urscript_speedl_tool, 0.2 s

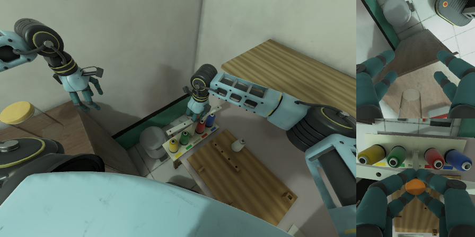R 83 495 319, 1 100 0, 76 0 65, 0, tips 19 -6 130, 19 8 130, -19 9 130, -19 -9 130. L -321 376 318, 1 100 0, 18 -1 -98, 60, tips 19 38 131, 19 -38 131, -19 -38 131, -19 38 131. Base. Head 18 58. Camera 729, 0 85 53, 100 0 0

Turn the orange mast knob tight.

speedl(in_tool([0.000, 0.000, 0.000, -0.02, 0.02, 2.08]), a=5) # right
rq_move(255) # right
set_thumb([0.000, 0.000, 0.000]) # right
set_index([0.000, 0.000, 0.000]) # right
set_middle([0.000, 0.000, 0.000]) # right
set_ring([0.000, 0.000, 0.000]) # right
speedl(in_tool([0.000, 0.000, 0.000, 0.00, 0.00, 0.00]), a=5) # left
rq_move(118) # left
set_thumb([0.000, 0.000, 0.000]) # left
set_index([0.000, 0.000, 0.000]) # left
set_middle([0.000, 0.000, 0.000]) # left
set_ring([0.000, 0.000, 0.000]) # left
set_base([0.000, 0.000, 0.00])
set_head([0.00, 0.00])
